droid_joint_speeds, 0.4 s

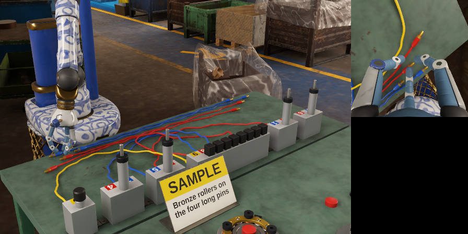R joints -1 10 -27 135 -14 26 148, 360 -189 59, 9 -24 -97, -95 -31 -1, 24, tips 0 -20 146, 17 10 146, -17 10 146. Torso joints 504. Base. Camera 1654 -672 764, -73 56 -40, 61 79 -1

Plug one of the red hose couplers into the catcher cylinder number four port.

[0.02, 0.05, 0.00, -0.02, 0.02, -0.02, -0.01, 0.83, 0.000, 0.000, 0.000, 0.000, 0.000, 0.000, 0.000, 0.000, 0.000, 0.000, 0.000, 0.000, 0.000]
